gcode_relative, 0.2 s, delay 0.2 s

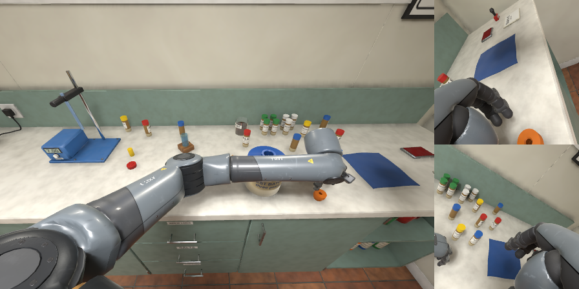R 520 -313 376, 0 0 -100, 100 0 0, 96, tips 17 -13 122, 29 106 123, 6 107 125, -18 107 121. L 600 -182 85, 0 0 -100, -74 68 0, 54, tips 17 -12 124, 27 -82 125, 6 -82 125, -13 -40 67. Head 21 39. Camera 130 30 544, 73 28 -62, 36 -93 0

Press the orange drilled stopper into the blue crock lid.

T2 G91 G1 X0.0 Y0.0 Z0.0 A0.2 B0.1 C0.1 S54.0
